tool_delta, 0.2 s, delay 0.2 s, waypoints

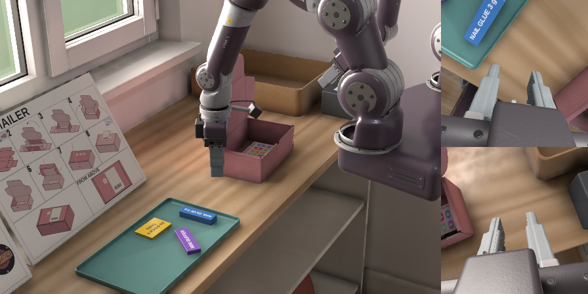R 275 706 1863, -50 74 44, 66 -1 75, 30. L -23 768 1487, 1 100 1, 5 -1 100, 37. Base. Camera 877, -1 44 90, 100 2 0

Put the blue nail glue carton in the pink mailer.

R500499500500500500500 L529436513502500553500 B500500500
